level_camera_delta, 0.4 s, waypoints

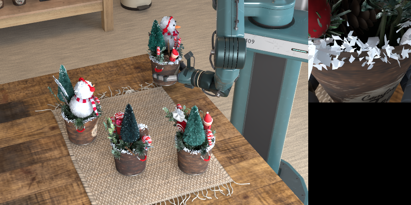R 50 957 1510, -81 12 57, 57 1 82, 84, tips 0 -49 122, 10 50 123, -10 49 123. Camera 1021, 1 59 81, 100 -2 0

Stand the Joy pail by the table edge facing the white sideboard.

R530515532500512499485t500530499i500473500m500474500
